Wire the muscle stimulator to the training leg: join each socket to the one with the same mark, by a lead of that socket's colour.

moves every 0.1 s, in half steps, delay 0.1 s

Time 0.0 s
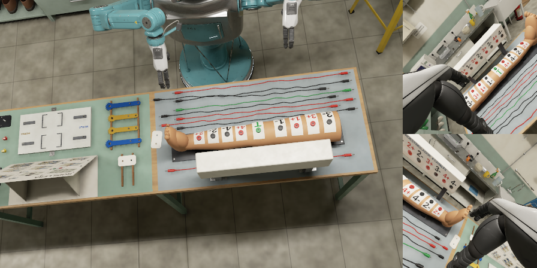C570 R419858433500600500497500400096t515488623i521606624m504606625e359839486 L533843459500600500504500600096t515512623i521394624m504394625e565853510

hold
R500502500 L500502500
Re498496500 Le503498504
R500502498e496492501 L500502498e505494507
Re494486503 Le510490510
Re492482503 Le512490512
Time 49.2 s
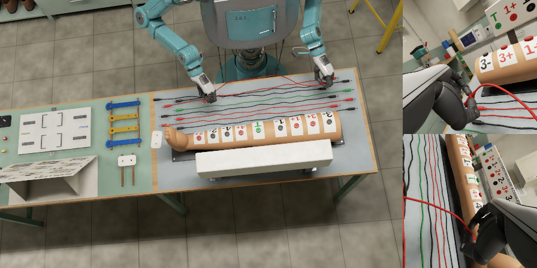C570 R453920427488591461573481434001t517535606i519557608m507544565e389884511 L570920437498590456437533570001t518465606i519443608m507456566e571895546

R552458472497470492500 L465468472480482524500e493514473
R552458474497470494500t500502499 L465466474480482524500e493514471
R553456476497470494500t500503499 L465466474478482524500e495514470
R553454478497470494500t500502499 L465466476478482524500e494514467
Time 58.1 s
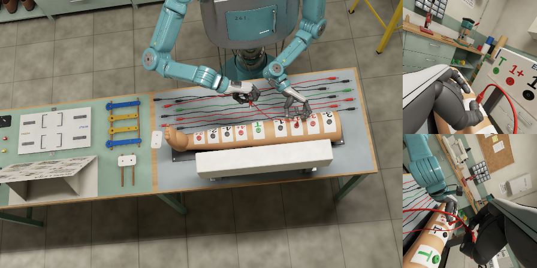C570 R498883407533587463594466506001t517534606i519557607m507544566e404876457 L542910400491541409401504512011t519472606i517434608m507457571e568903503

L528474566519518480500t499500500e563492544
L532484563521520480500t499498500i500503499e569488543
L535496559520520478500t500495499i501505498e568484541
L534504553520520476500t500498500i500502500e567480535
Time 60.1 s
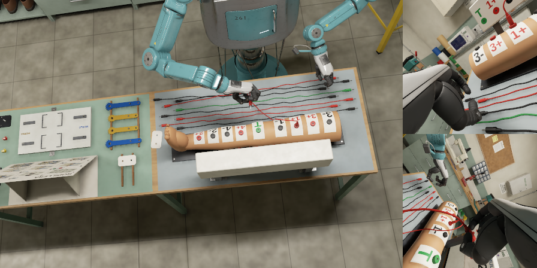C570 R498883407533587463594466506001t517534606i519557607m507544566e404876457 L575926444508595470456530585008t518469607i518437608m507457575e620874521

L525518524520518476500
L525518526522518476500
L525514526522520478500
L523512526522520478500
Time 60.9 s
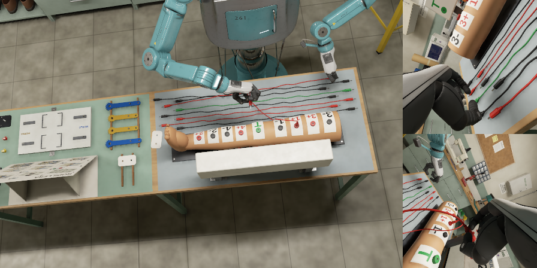C570 R498883408533587463594466506001t517534606i519557607m507544566e404876457 L587934456538592496492507599008t518469607i518437608m507457575e626864518

L504512511514512485500
hold
hold
L500500498
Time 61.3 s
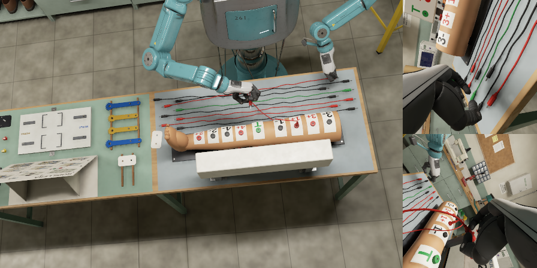C570 R498883407533587463594466506001t517534606i519557607m507544566e404876457 L588936459545589500500500600008t518469607i518437608m507457575e626865518

hold
R496500501 L496500499 B500501500
R490500500 L490500500 B500504500
R486500499 L486500500 B500507500
R482500499 L482500499e491516494 B500510500
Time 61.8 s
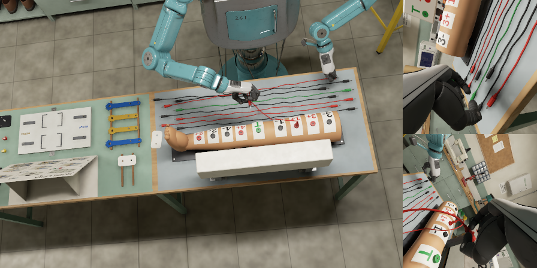C570 R497883407533587463594466506001t517534606i519557607m507544566e404876458 L588936458545589500500500600008t518469607i518437608m507457575e626867518

R477500498 L477500498 B500512500
R473500497 L473500499 B500513500
R471500499 L471500499 B500513500
R471500499 L469500499 B500514500
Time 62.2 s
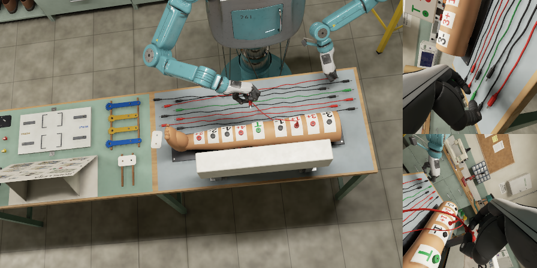C570 R497883407533587463594466506001t517534606i519557607m507544566e405875461 L588935458545589500500500600008t518469607i518437608m507457575e628872517

R471500499 L471500499 B500514500
R473500497 L475502498 B500513500
R477500498 L477502498 B500511500
R482500499 L481500497 B500509500
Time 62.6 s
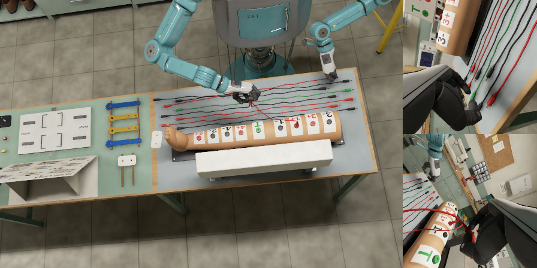C570 R498883408533587463594466506001t517534606i519557607m507544566e407873463 L588936459545589500500500600008t518469607i518437608m507457575e630877517

R486500499 L486498499 B500506500
R492500499 L492500499 B500504500
hold
hold
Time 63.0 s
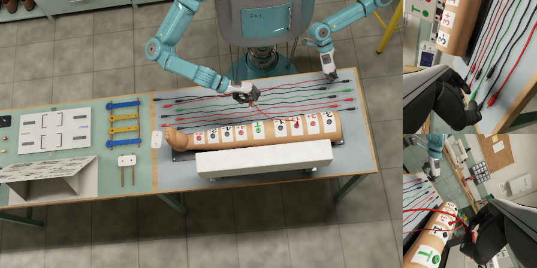C570 R498883408533587463594466506001t517534606i519557607m507544566e408872465 L588936458545589500500500600008t518469607i518437608m507457575e630879517

hold
R520500486
R544498472
R564498462
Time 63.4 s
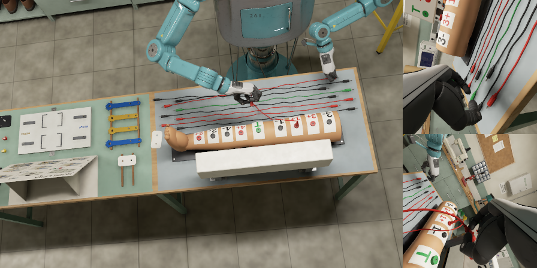C570 R502883405533587463594466506001t517534606i519557607m507544566e412873461 L588936458545589500500500600008t518469607i518437608m507457575e630879517

R575496456
R581496453t499503498
R583496453t499504498m500500499
R583496451i501496498m500500498
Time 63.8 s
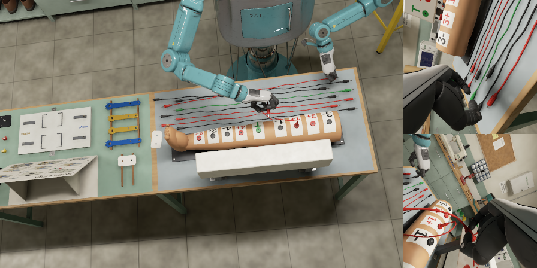C570 R516882396533587463594466506001t517534606i518557607m507544566e424874453 L588936458545589500500500600008t518469607i518437608m507457575e630879517

R582496449500500498500t500505498i501495498
R578498446m500500498
R569502443t501506497i501494497
R549506447m500501499
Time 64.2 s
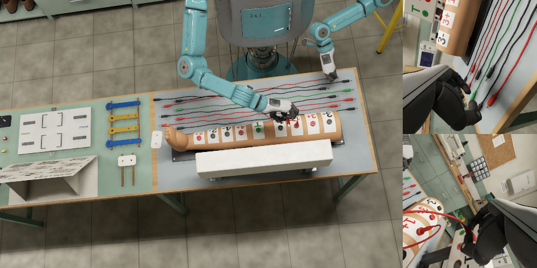C570 R535882384534587464594466506001t516535606i519557608m507544563e446870442 L588936458545589500500500600008t518469607i518437608m507457575e630879517

R530508454t501507497
R514506473
hold
R500500498t501504498i501495497
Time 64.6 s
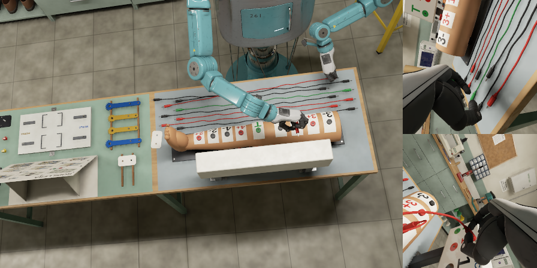C570 R540883378534587463594466506001t516535606i519557608m507545563e452867440 L588936458545589500500500600008t518469607i518437608m507457575e630879517

Rt501503499i501497498
Rm500499501
Rm500499502
hold
